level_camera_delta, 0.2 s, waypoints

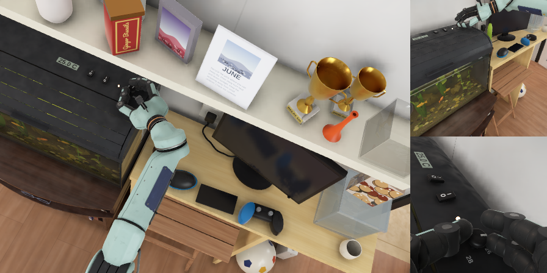R -16 1106 631, -43 40 81, 79 -26 55, 11, tips 0 -18 175, 15 12 175, -15 19 178. L -525 980 261, 82 39 41, 47 -8 -88, 152, tips 0 92 177, 15 -91 178, -15 -91 178. Camera 2243, 18 90 40, 98 -19 0

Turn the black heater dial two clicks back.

R500501501500494502501t500500500i500501500m500501500 L500500500
